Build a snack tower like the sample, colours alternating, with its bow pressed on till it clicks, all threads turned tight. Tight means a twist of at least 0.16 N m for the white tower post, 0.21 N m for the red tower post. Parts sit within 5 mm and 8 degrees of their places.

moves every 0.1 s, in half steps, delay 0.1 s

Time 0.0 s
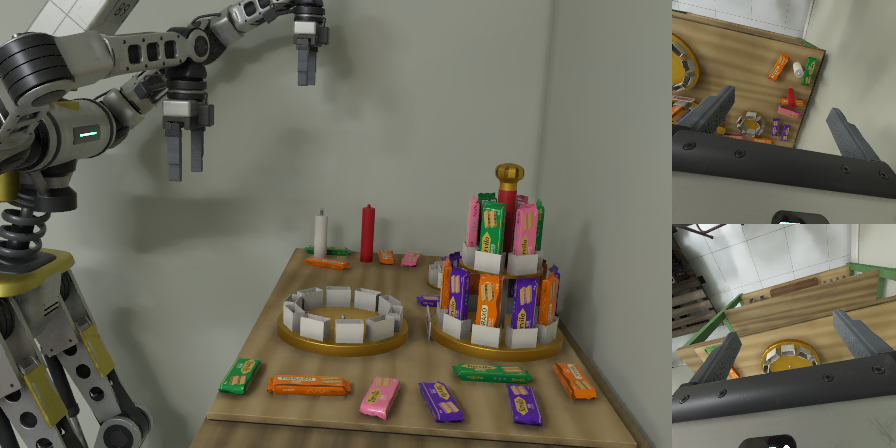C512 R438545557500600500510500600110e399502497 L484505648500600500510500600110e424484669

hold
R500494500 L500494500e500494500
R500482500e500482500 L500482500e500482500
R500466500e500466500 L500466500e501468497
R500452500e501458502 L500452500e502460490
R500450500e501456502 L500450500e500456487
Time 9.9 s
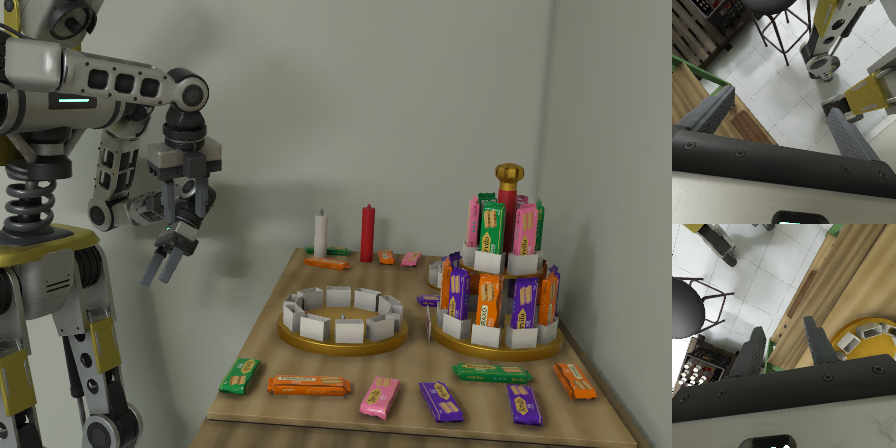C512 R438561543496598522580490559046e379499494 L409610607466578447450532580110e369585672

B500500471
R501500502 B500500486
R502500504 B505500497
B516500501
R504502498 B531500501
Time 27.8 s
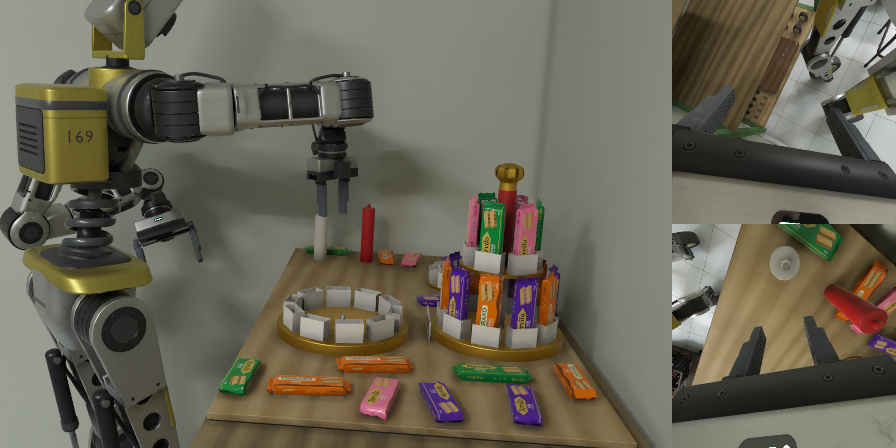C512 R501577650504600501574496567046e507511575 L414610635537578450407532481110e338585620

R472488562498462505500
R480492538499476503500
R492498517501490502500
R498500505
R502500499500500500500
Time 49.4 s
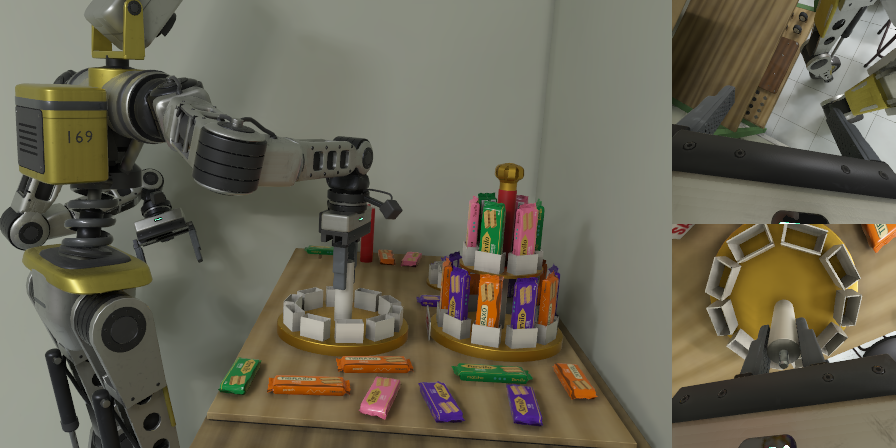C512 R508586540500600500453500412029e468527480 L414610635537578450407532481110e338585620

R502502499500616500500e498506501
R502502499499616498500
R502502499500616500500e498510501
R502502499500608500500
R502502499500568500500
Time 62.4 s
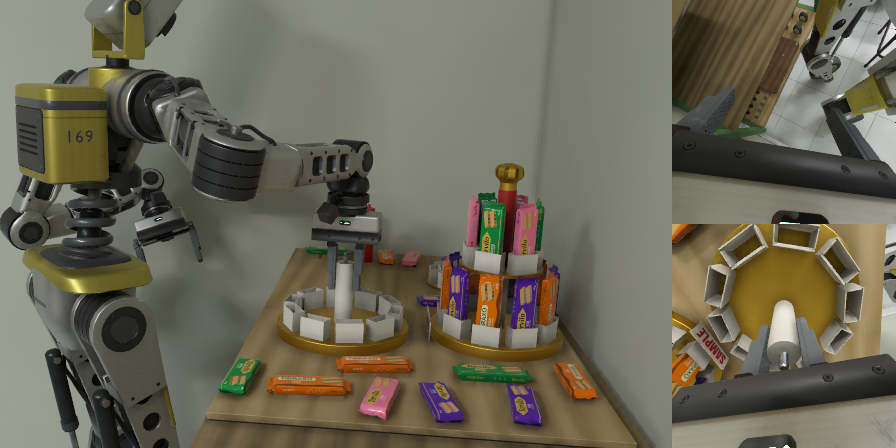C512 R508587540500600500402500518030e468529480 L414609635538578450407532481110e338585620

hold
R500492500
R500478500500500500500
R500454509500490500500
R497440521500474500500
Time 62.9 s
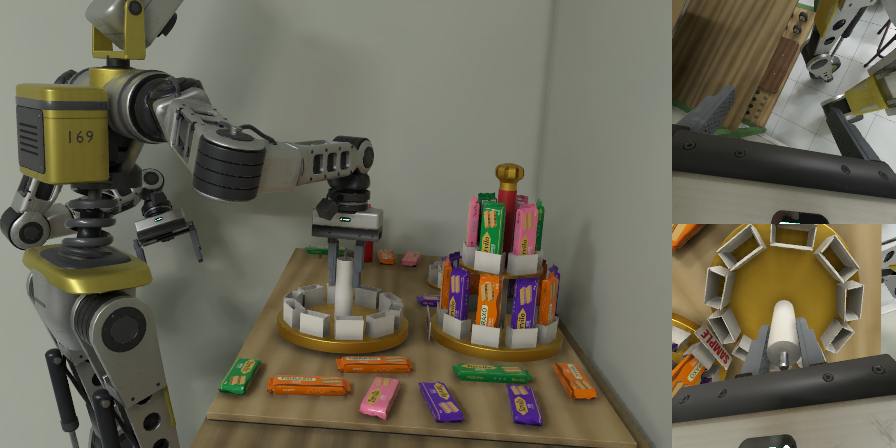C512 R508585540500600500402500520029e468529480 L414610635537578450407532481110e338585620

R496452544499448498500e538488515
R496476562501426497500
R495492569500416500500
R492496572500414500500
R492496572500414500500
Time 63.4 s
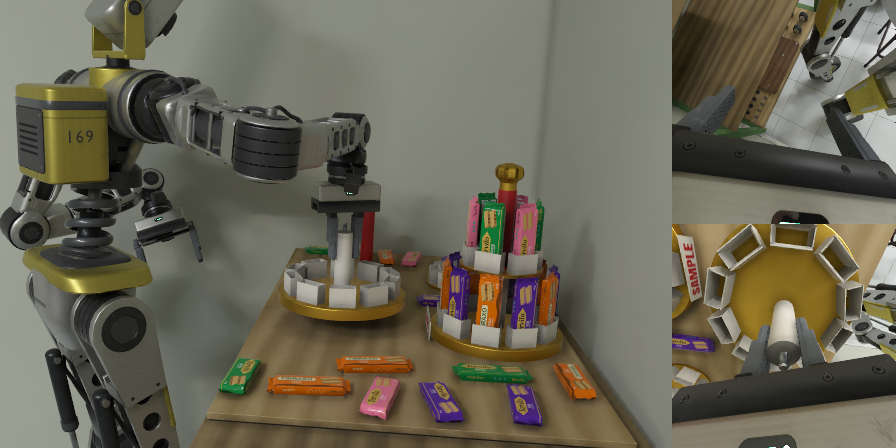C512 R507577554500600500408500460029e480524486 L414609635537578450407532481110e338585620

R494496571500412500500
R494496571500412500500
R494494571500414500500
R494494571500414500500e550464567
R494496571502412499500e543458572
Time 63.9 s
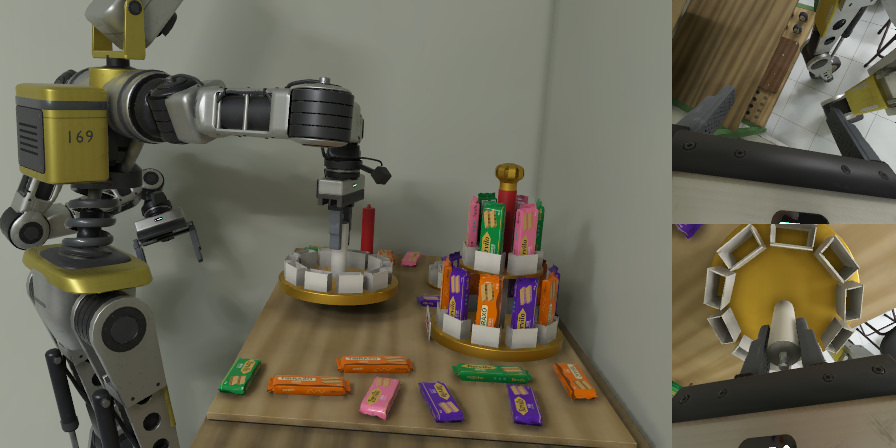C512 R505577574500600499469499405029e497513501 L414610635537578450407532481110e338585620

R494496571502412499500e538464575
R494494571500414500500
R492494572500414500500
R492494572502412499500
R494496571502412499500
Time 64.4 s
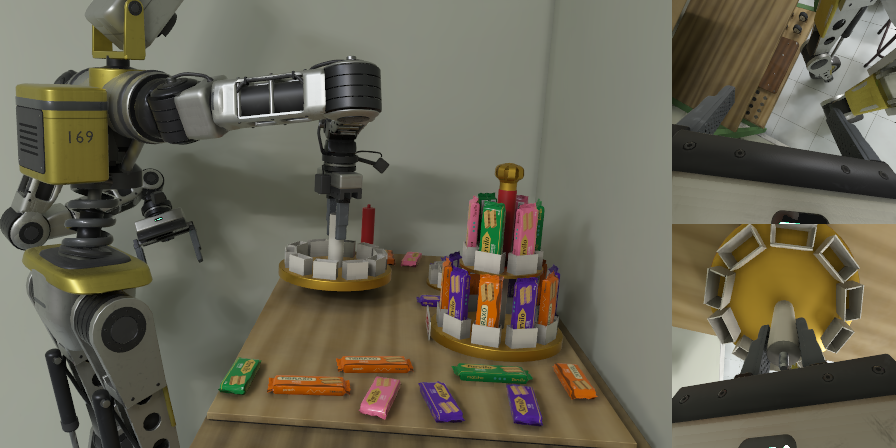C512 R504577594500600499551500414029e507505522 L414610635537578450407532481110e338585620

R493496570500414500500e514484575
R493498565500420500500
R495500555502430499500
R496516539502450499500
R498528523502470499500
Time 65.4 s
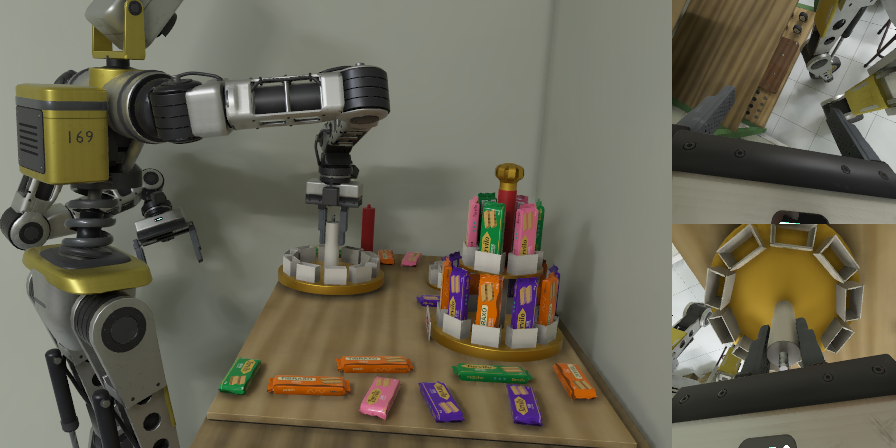C512 R502586613500600500598500480029e512507546 L414610635537578450407532481110e338585620

R500504500
hold
R499498498
hold
hold
R499502498500500500511
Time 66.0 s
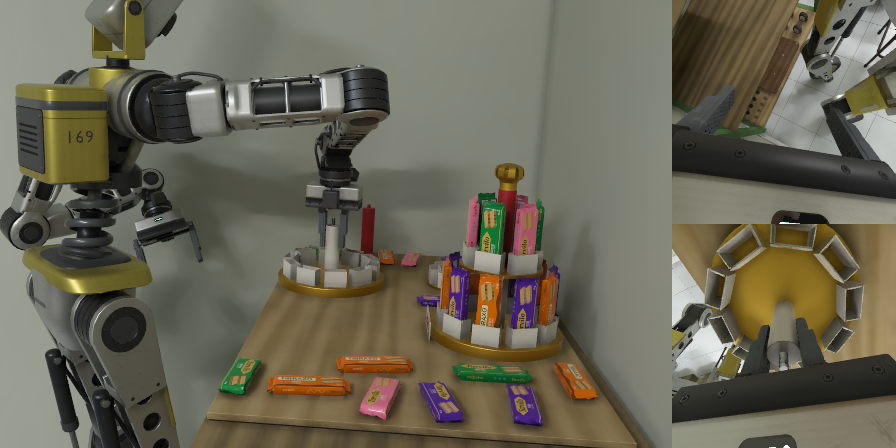C512 R502587614500600500598500480029e512507546 L414610635537578450407532481110e338585620

hold
hold
hold
R500492500
R500478500
R501454502
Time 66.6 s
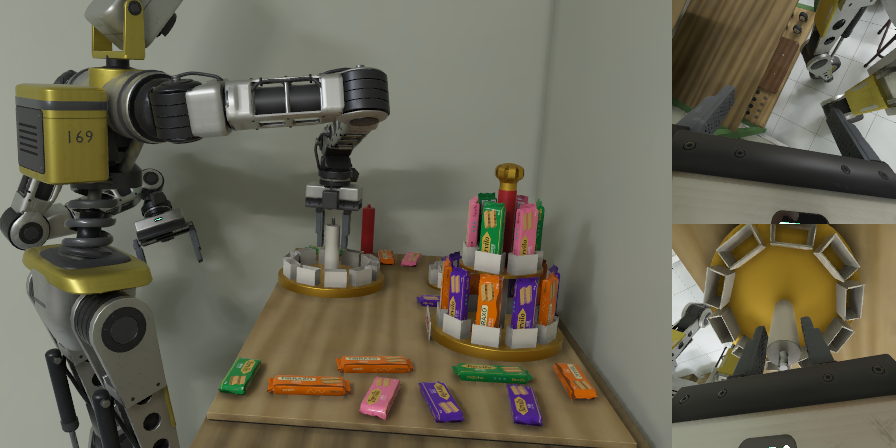C512 R502587613500600500598500480040e512507546 L414610635537578450407532481110e338585620

R501430502e494464492
R518434518504500500500
R546460547514502498500
R575492560519502498500
R592522554521500497500
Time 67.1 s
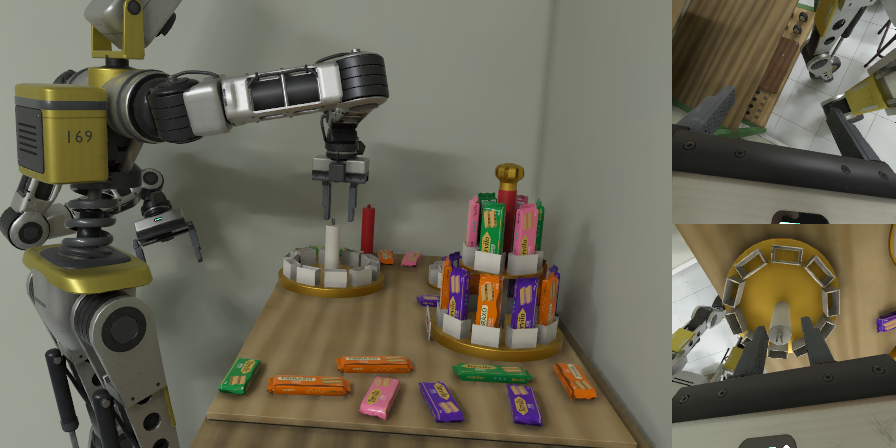C512 R507573618501600505598500479040e511502545 L414610635538578450407532481110e338585620

R600540539521496497500
R604546519517492499500
R605548501515490499500
R607548487513488498500
R603544475507488497500
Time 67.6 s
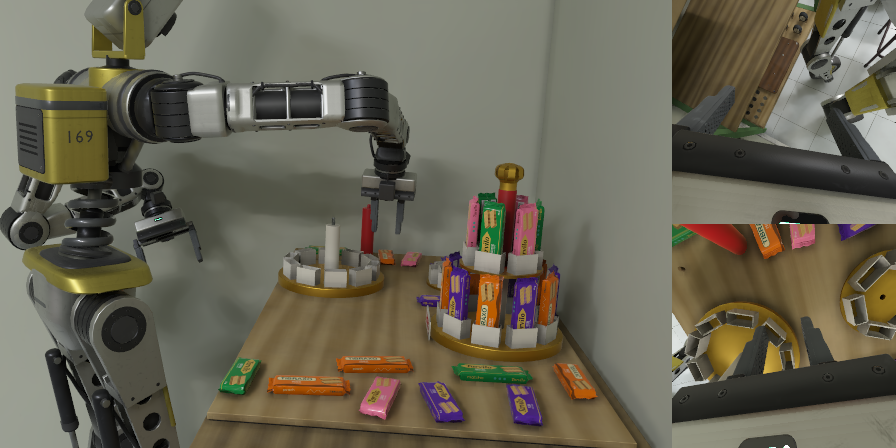C512 R534582627501598522599503484040e512511548 L414610635537578450407532481110e338585620

R595540471505486496500
R578532472503488496500
R551520478500492496500
R529510486500494496500
hold
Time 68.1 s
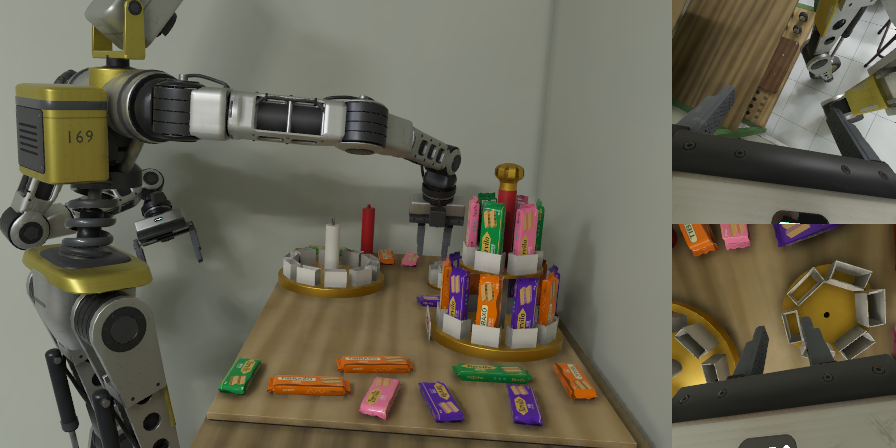C512 R556591620501597526600501495040e512520551 L414610635537578450407532481110e338585620

R502502499500500500500
hold
hold
R500512500
R500524500
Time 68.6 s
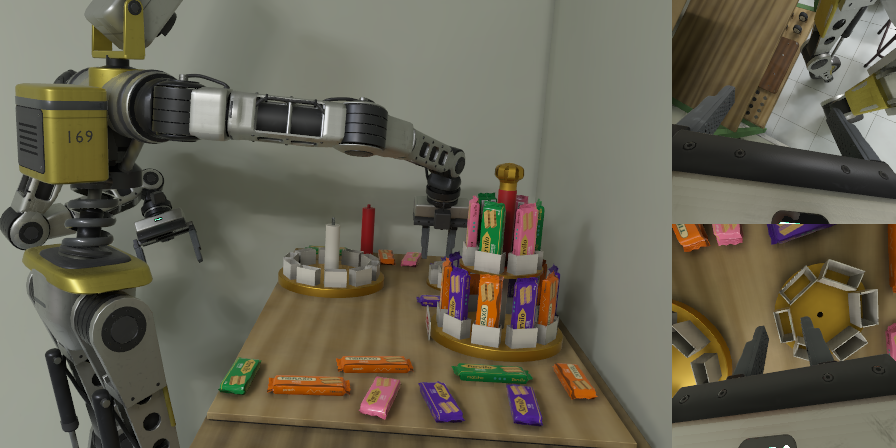C512 R558592619501597526600500496040e512521551 L414610635537578450407532481110e338585620

R500536500
R500540500
R500538500
R500530500
R498516501
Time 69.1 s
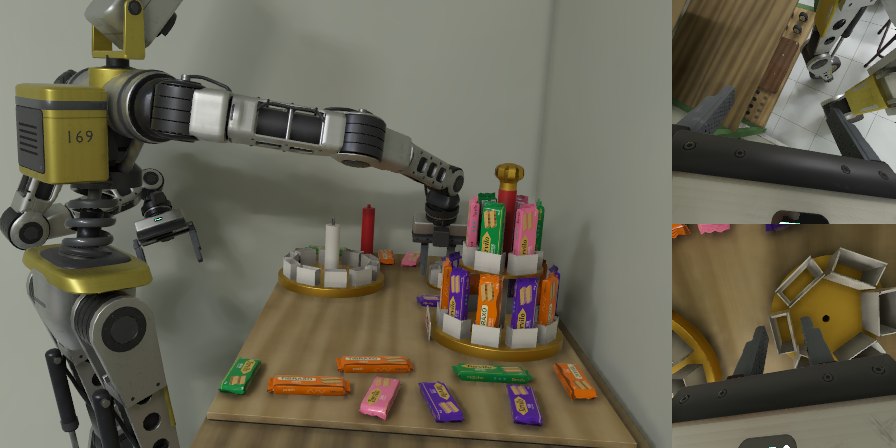C512 R558602619501597526600500496040e512526554 L414610635537578450407532481110e338585620

hold
R500500500
hold
R500500500500500500496
hold
R500500500500500500496
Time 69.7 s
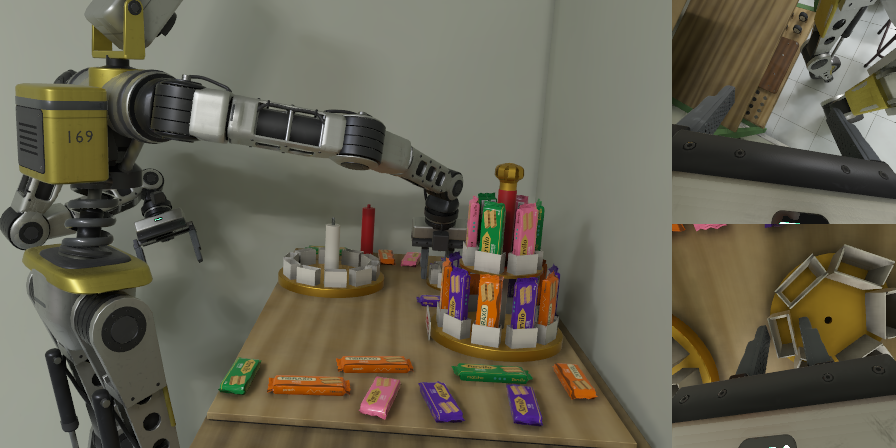C512 R558603619501597526600500496036e512527554 L414610635537578450407532481110e338585620

hold
R500500500500500500496
hold
R500500500500500500496
hold
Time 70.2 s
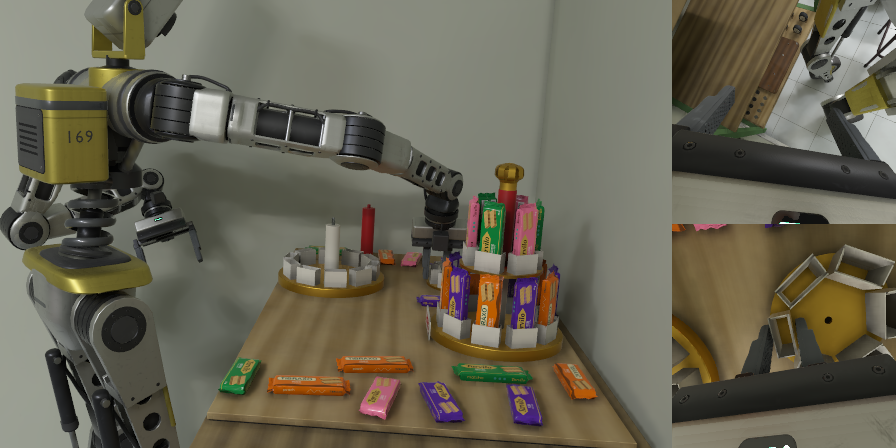C512 R558603619501597526600500496024e512527554 L414610635537578450407532481110e338585620

R500500500500500500496
hold
R500500500500500500496
hold
R500496500
R500482500
R498462501500498500500e503470492
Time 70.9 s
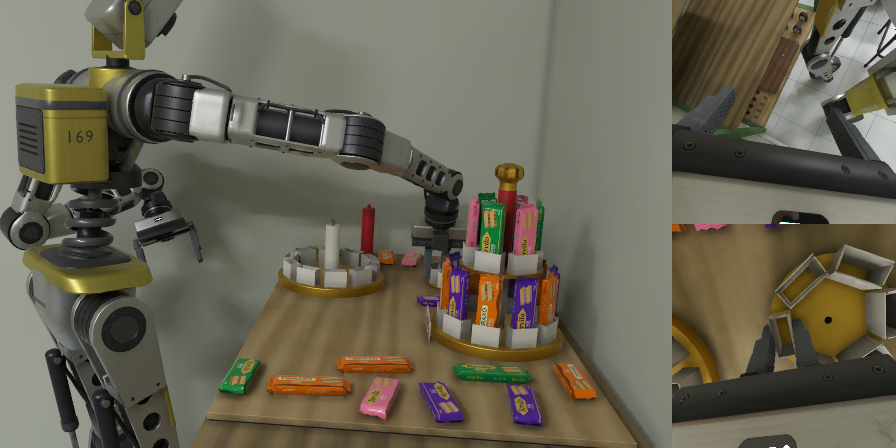C512 R557603619501597526600500496021e512527554 L414610635537578450407532481110e338585620

R479440499500490500500e505456473
R456424496501482502500
R430422491499474503500
R406424489499466503500
R394432486499462503500
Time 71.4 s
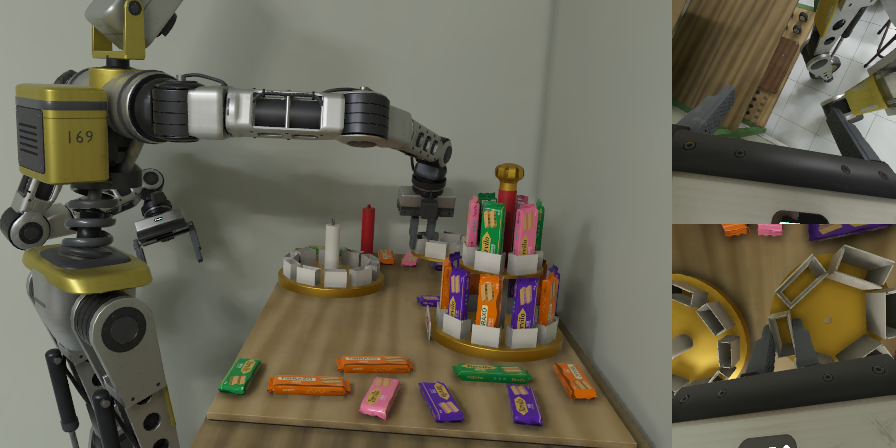C512 R546585618496597525599501512021e513516545 L414610635537578450407532481110e338585620

R389434486500464504500
R387438485499466503500
R387444485500466500500
R388454489500466500500
R393464493502468499500
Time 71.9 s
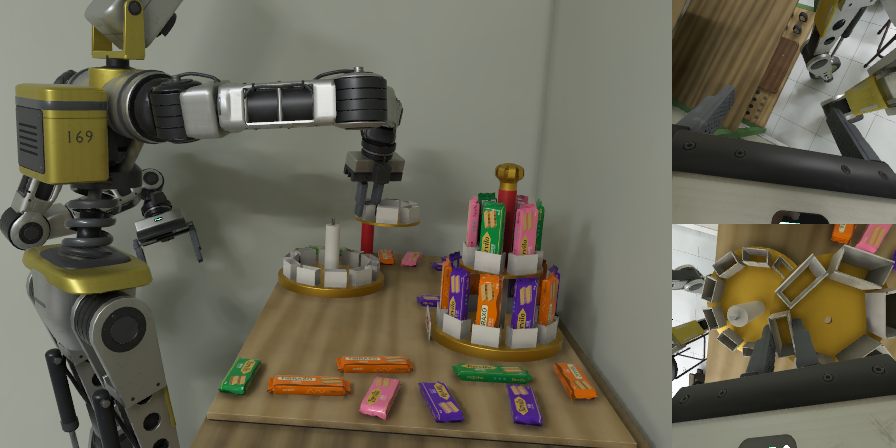C512 R515568614487597523590501544021e511509532 L414610635537578450407532481110e338585620

R420478498502476499500e497484499
R447490501502484499500
R475496503502492499500
R492498502
hold
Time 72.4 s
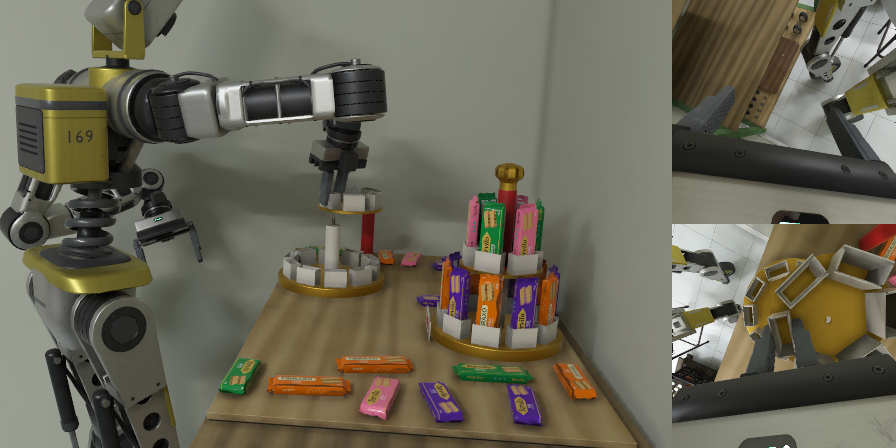C512 R500564614485597521581500558021e510506530 L414610635537578450407532481110e338585620

R500500500
R499500498
R489504492
R479506483
R469508473
R466508470
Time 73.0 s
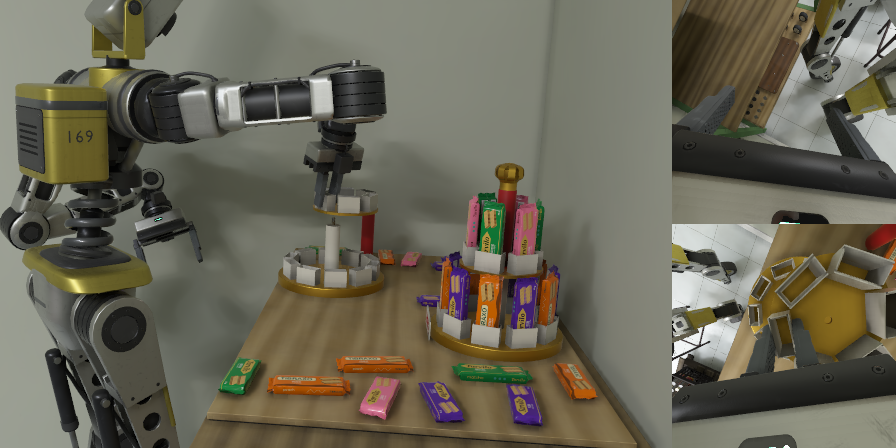C512 R496565611485597521582500558021e510506529 L414610635537578450407532481110e338585620

R471510476
R482512486
R492508493
hold
R500500500
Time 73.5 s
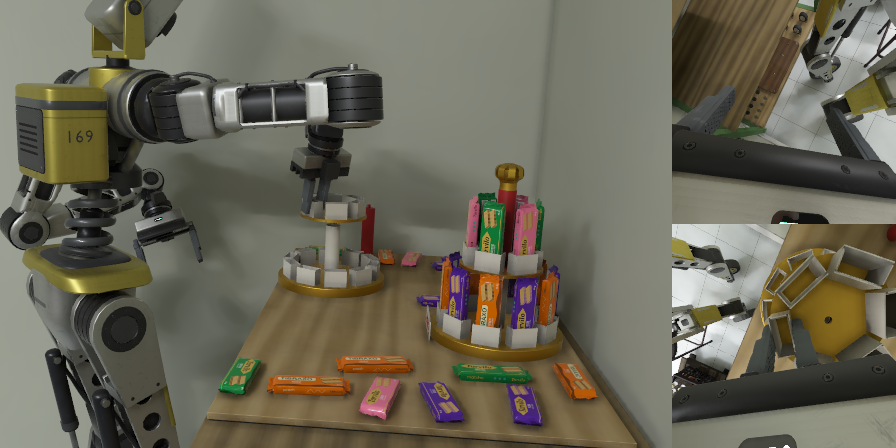C512 R491568607485597521582500558021e508508524 L414610635537578450407532481110e338585620

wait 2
R503500501
hold
R502502499
R500506500
R500510500
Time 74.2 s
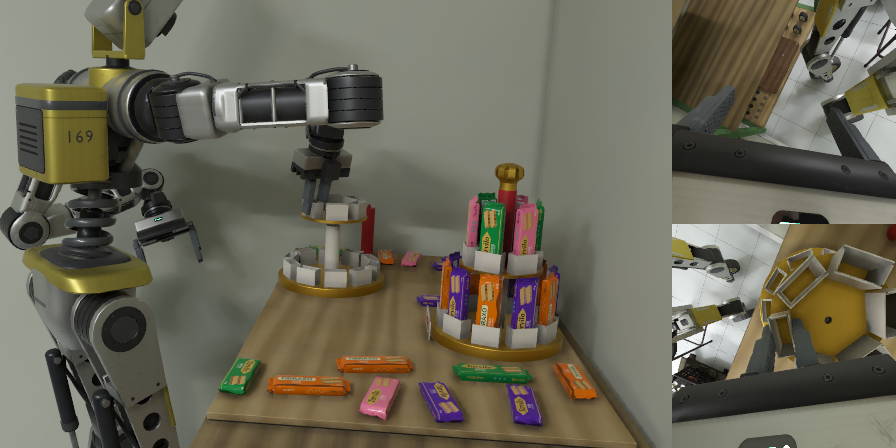C512 R491568607485597521582500558021e508508524 L414610635537578450407532481110e338585620

R500514500
R500518500
R500516500
R500510500
hold
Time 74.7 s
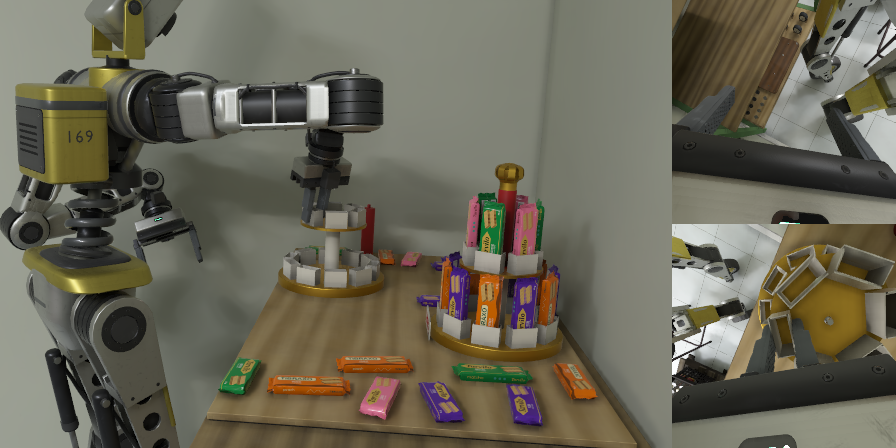C512 R491572607485597521582500558021e509510524 L414610635537578450407532481110e338585620

hold
R500500500498500501521
hold
hold
hold
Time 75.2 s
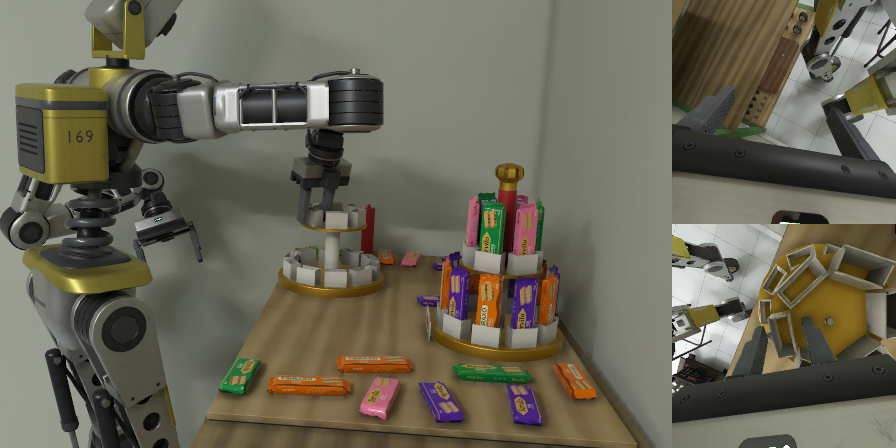C512 R491573607485597521582500558042e509510524 L414610635537578450407532481110e338585620

R500490500
R500472500
R508450507500504500500
R523432520499512503500e500470513
R544434546499522507500e506470535
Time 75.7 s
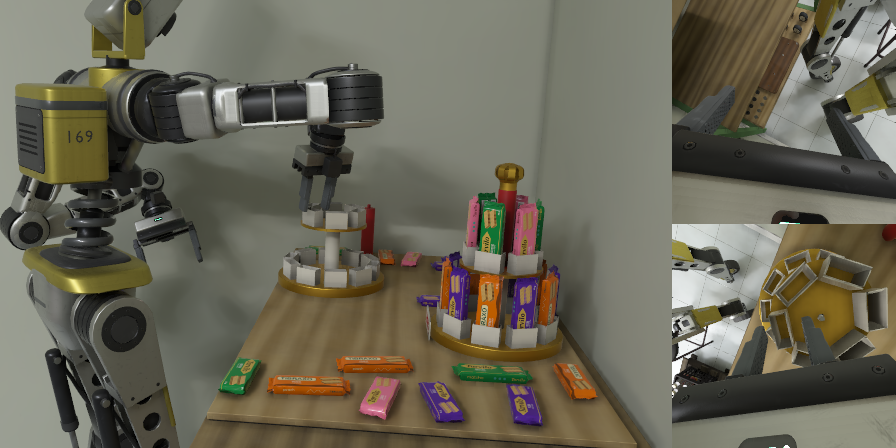C512 R493565608485597521583500556042e509508524 L414610635537578450407532481110e338585620

R566456573500534509500e510476559
R576488590503540507500
R579520596507538506500
R575548593508534503500
R570570586508530498500
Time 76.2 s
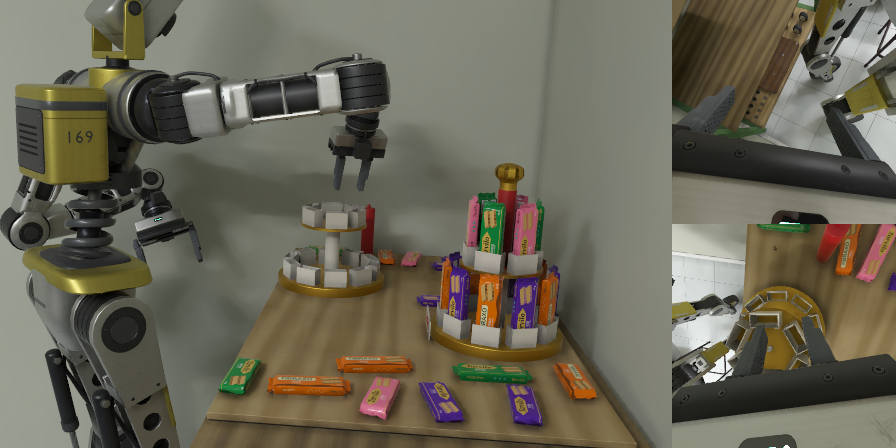C512 R511560629486595528596506527042e511504540 L414610635537578450407532481110e338585620

R565584577509526496500
R563592572511522495500
R559596565511520495500
R557596559511516495500e490552562
R548582546511512495500
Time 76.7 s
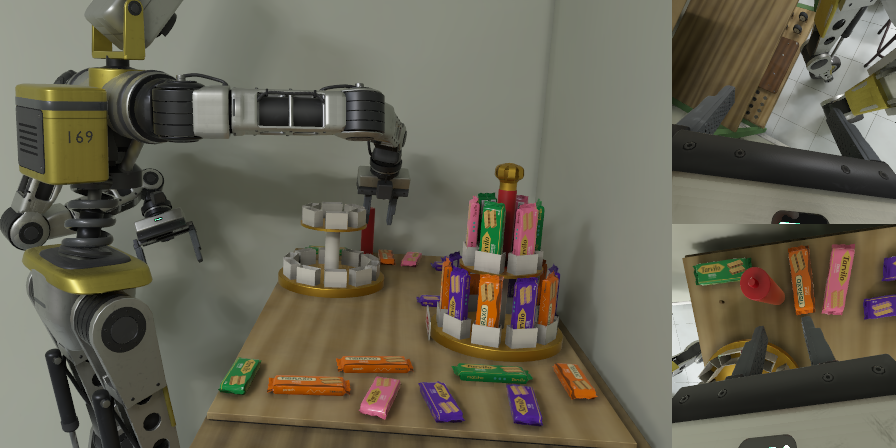C512 R529583649496592538600503506042e512515559 L414610635537578450407532481110e338585620

R532560531506508495500
R518536516503504496500
R507514506
hold
hold
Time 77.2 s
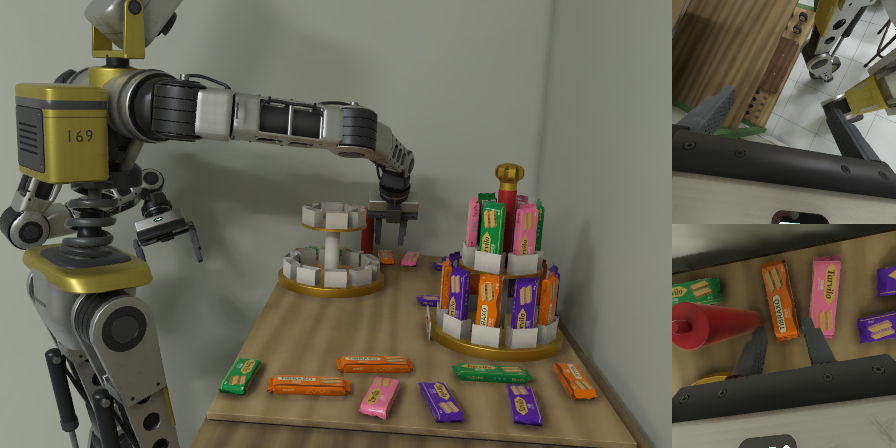C512 R535594655500591542600500501042e509523568 L414610635537578450407532481110e338585620

hold
R500512500
R500526500
R498538501
R500542500502500499500
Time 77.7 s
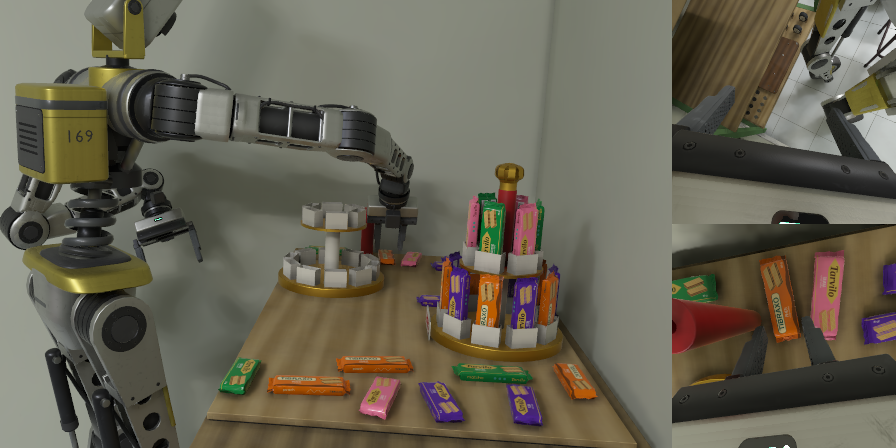C512 R535597655500591542600500501042e509525569 L414610635537578450407532481110e338585620

R499538498
R500528500
R498516501
R500506500
hold
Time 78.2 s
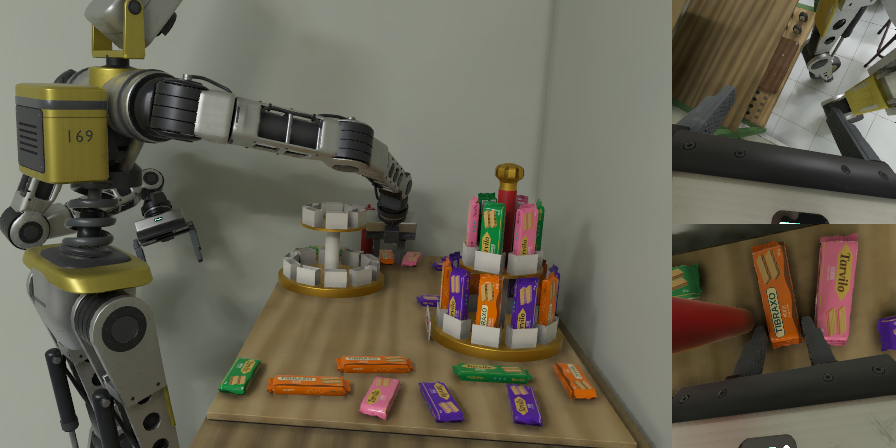C512 R535605655500591542600500501042e508530570 L414610635537578450407532481110e338585620

hold
R500500500500500500497
R500500500500500500496
R500500500500500500497
hold
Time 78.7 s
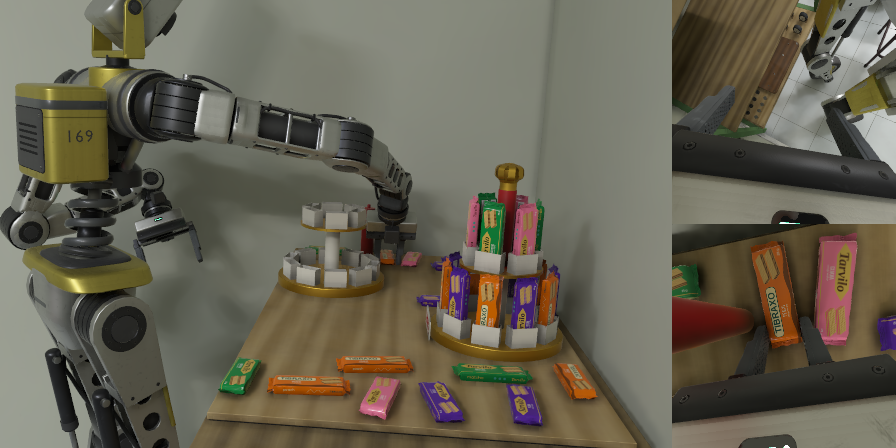C512 R535605655500591542600500501036e508530570 L414610635537578450407532481110e338585620

R500500500500500500497
hold
R500496500
R500484500
R503468496
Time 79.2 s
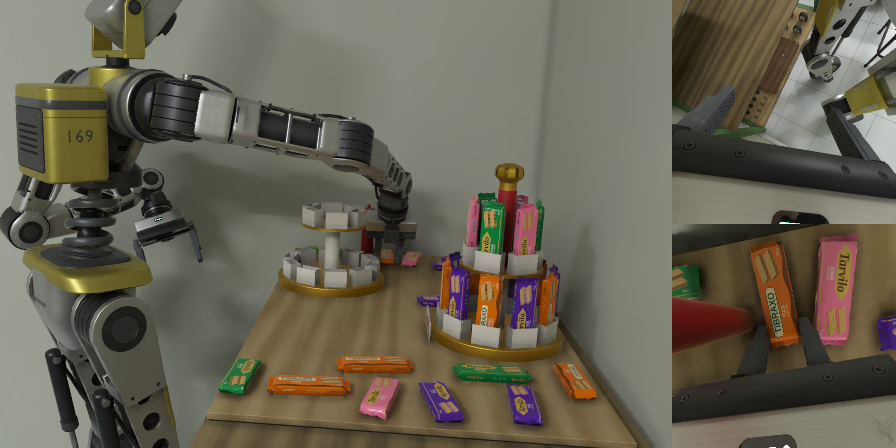C512 R535604655500591542600500501035e508530570 L414610635537578450407532481110e338585620

R507448481500494500500
R512436461498486501500
R519448429496474502500
R521468404496462502500
R515478391498454501500
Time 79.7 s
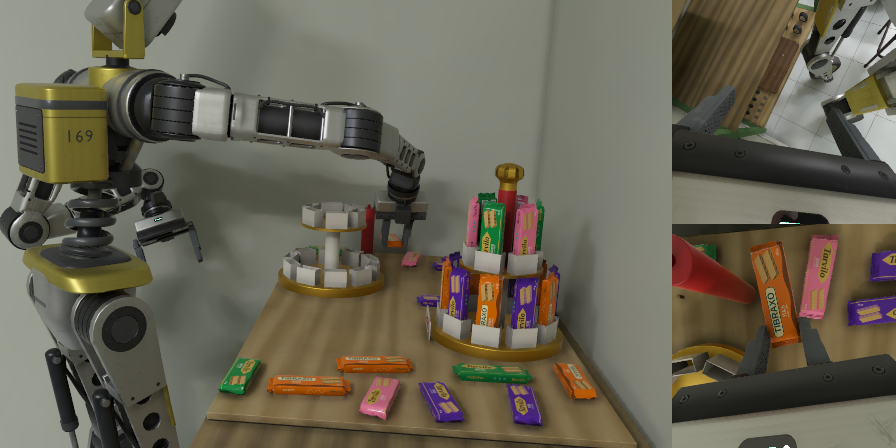C512 R538591643494591540599500515035e511523560 L414610635537578450407532481110e338585620

R507480388497448499500
R497484391497444499500
R490488394497440499500
R483494393497438499500
R477498396498438501500
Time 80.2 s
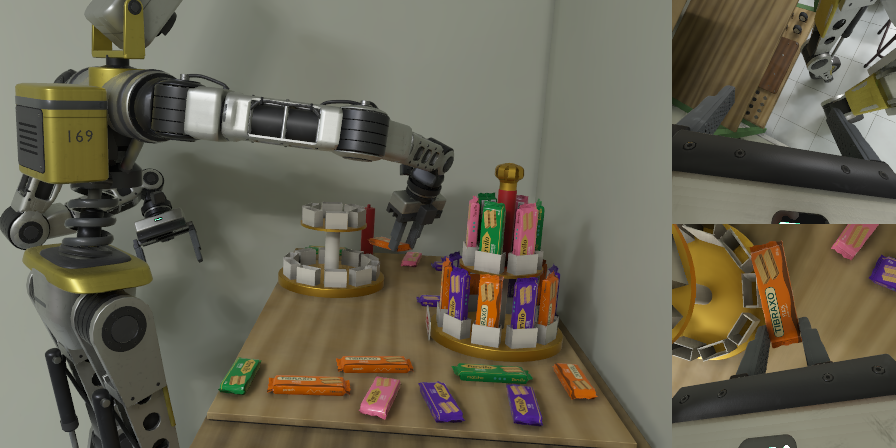C512 R538587613476592530578500562035e512522539 L414610635537578450407532481110e338585620

R472502398498436501500e491492449
R469506397501436502500e489492448
R467508398502436504500
R466514401500438504500
R468528409500444504500
